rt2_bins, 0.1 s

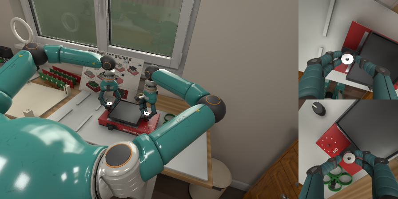R 506 -194 107, 0 0 -100, 62 78 0, 31, tips 0 -24 145, 12 23 147, -12 23 147. L 510 22 106, 0 0 -100, 32 -95 0, 31, tips 0 24 145, 12 -24 146, -12 -23 147. Base. Camera -126 -317 636, 81 16 -56, 26 -96 11

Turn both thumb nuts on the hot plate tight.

0 129 129 128 128 128 175 193 128 128 128 128 128 128 128 128 128 129 128 128 130 129 173 191 128 128 128 128 128 128 128 128 128 128 128 128
